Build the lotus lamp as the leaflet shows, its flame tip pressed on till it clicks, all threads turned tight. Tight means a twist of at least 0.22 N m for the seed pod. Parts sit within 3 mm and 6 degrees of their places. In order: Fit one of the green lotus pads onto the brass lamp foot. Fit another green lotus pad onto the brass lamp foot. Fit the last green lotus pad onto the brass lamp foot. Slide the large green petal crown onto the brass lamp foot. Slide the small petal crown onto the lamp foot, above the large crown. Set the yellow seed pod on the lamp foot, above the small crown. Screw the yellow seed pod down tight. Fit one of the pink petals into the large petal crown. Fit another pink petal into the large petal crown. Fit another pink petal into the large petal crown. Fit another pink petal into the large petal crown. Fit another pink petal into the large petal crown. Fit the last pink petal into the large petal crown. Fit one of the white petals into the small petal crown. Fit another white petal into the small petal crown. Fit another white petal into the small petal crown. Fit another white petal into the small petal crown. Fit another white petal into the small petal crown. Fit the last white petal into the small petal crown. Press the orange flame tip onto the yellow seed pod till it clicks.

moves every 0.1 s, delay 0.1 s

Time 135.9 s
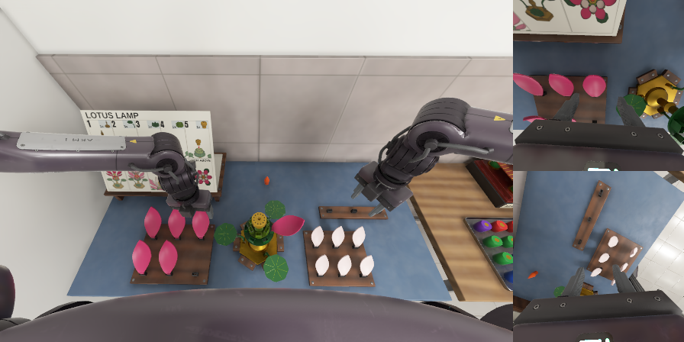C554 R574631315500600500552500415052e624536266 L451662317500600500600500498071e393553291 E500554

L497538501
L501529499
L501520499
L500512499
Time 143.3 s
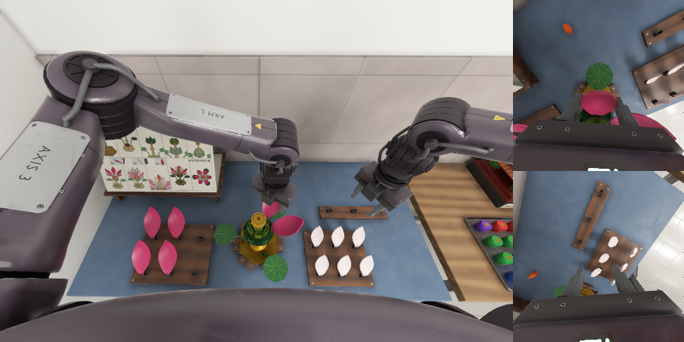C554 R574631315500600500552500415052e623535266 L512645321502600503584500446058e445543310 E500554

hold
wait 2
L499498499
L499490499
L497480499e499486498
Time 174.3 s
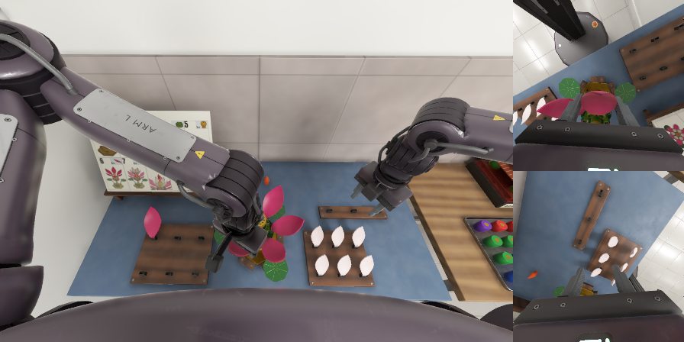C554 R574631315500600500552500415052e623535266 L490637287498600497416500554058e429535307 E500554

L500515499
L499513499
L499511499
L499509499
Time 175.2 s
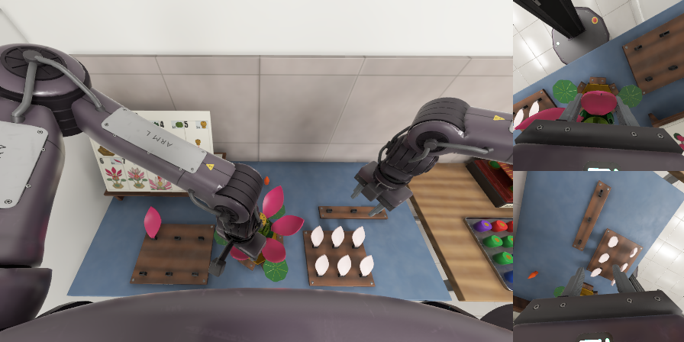C554 R574631315500600500552500415052e623535266 L490646287499600497416500554058e430540309 E500554

hold
hold
L499499499
hold
L499494499
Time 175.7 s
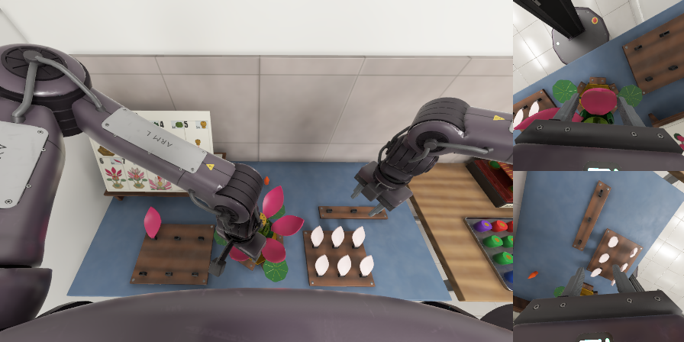C554 R574631315500600500552500415052e623535266 L490646287499600497416500554071e430540308 E500554

L499485500
L495475501500494500500
L487468504501483500500
L476474508501471500500e466485487
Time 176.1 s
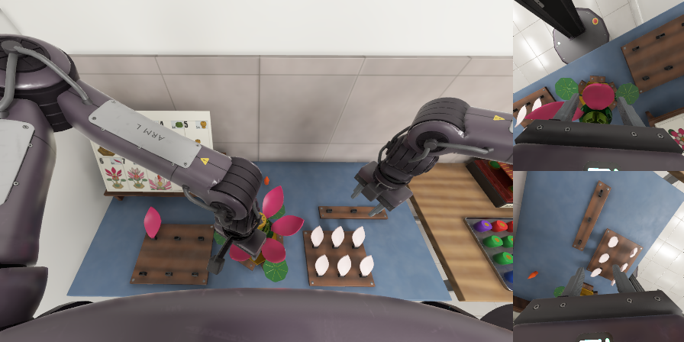C554 R574631315500600500552500415052e623535266 L489639287499600497414500551071e427536307 E500554

L467490511500460501500e461496486
L463503512500454501500e460507485
L462508512501453501500e460511483
L462510513501453501500e461511480
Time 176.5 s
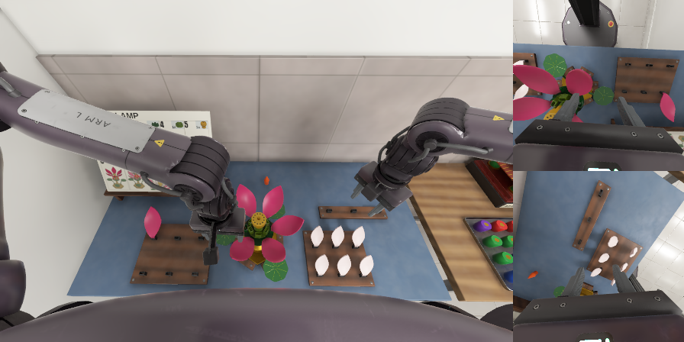C554 R574631315500600500552500415052e623535266 L475634293499600498401499487071e406535299 E500554

L463511512501453501500e465512479
L463511512501453501500e467512477
L462511512501453501500e469511475
L462511513501452501500e473511475
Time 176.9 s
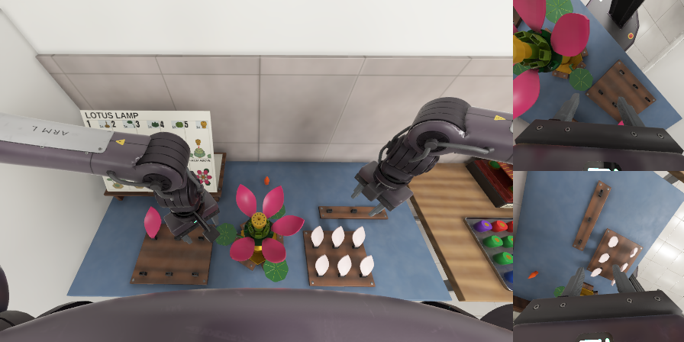C554 R574631315500600500552500415052e623536266 L458639299500600498435499424071e391540288 E500554

L462511513501453501500e476511475
L463511512500453501500e479511476
L463511512500453501500e482510477
L463511513501453501500e485509478
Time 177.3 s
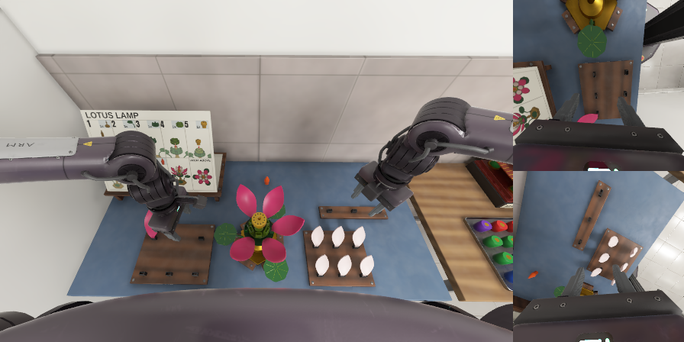C554 R574631315500600500552500415052e623535266 L442644305500600498503498400071e381545276 E500554

L463511513501453500500e487507479
L463511513501453500500
L463511513501453501500
L463512512501453501500
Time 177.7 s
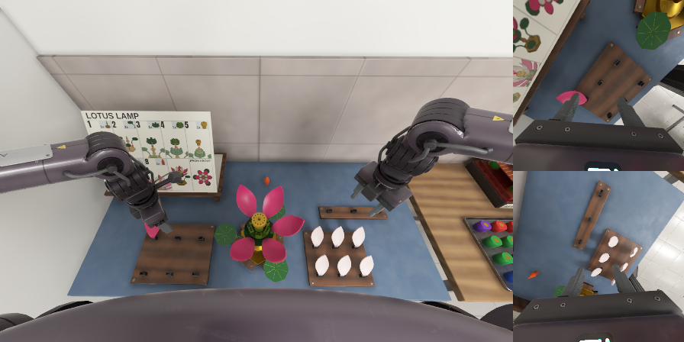C554 R574632315500600500552500415052e623536266 L428650310500600499562499422071e376548269 E500554

L464511513501453500500
L468519511501458500500
L475534508501467500500
L484542505500479500500e506510514
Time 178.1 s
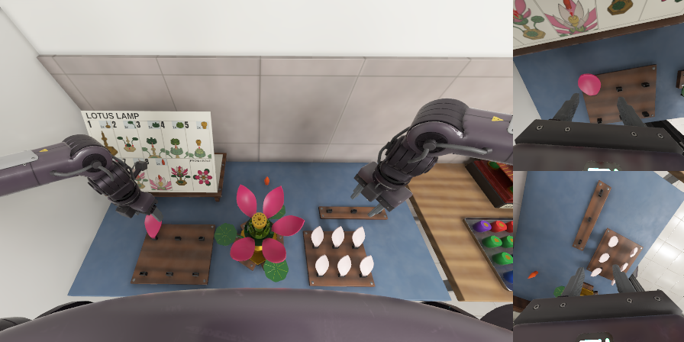C554 R574632315500600500552500415052e623536266 L412656316500600500598500480071e374552263 E500554

L493541502500491500500e508514516
L499532501e507517512
L501523498e505512508
L501513498
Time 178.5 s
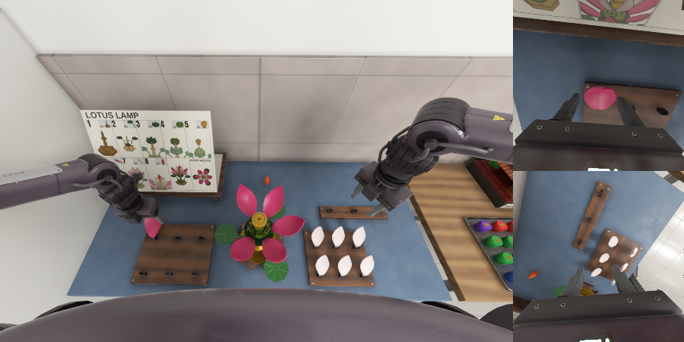C554 R574631315500600500552500415052e624535266 L407674317500600499600500500071e377558269 E500554

hold
L500500499
hold
hold
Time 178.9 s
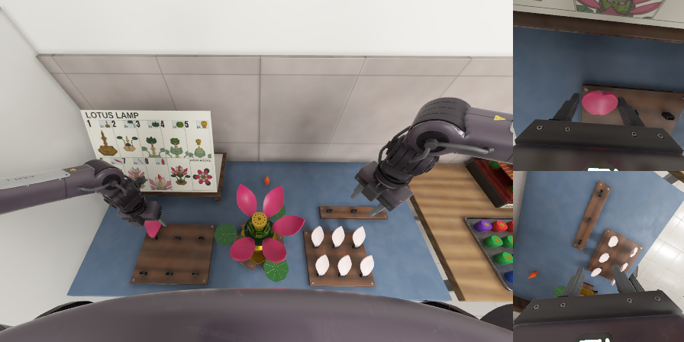C554 R574631315500600500552500415052e623535266 L407677317500600500600500500071e377559269 E500554

hold
hold
L501499499
L502499499
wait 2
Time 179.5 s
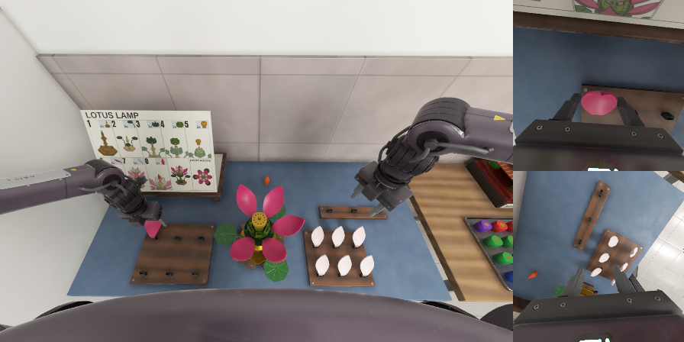C554 R574631315500600500552500415052e623535266 L408677317500600500600500500071e377559269 E500554

hold
L500500499500500500460
L500499499500500500460
L500499499500500500460
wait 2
L501499499501500500460
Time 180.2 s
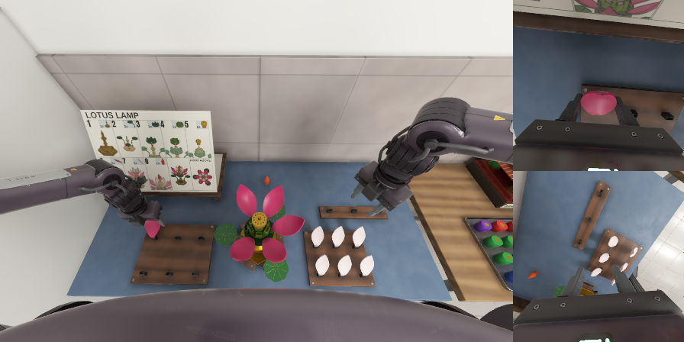C554 R574631315500600500552500415052e623535266 L408677317500600500600500500058e377559269 E500554

L501499499501500500490
L500500499500500500490
L500495499500500500490
L500488499
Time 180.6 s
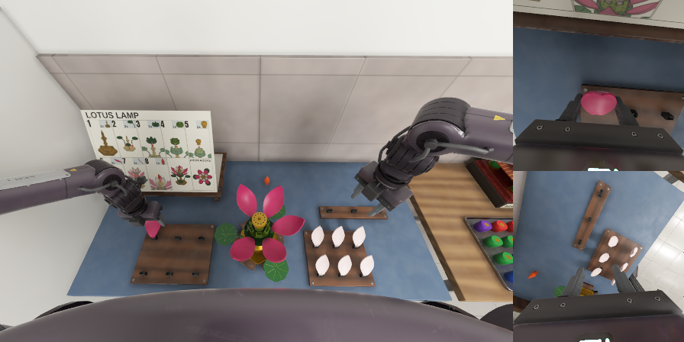C554 R574631315500600500552500415052e624535266 L408677317500600500600500499058e377559269 E500554

L501477499500501500500
L503466499500504500500
L508465497499515500500
L517472496499532501500e500489503
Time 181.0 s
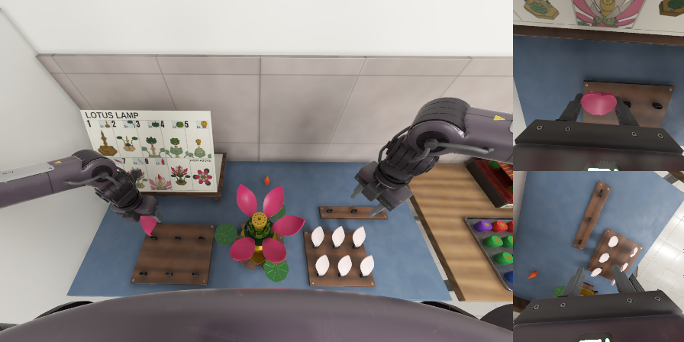C554 R574631315500600500552500415052e624535266 L410664317500600500599500489058e375555264 E500554

L523479496500543501500e504491509
L525485495500546501500e505493511
L525488495499546500500e506494513
L525488494499546500500e507494514
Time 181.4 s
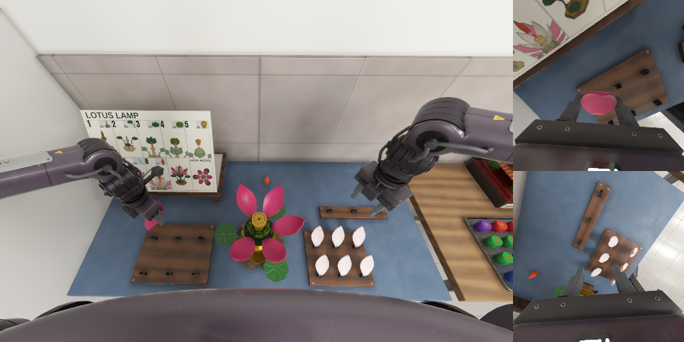C554 R574631315500600500552500415052e623535266 L420656315499600500570501428058e376551268 E500554

L525488494500545500500e508494515
L524489494500545501500e510493517
L524489495499546501500
L525488495499546500500
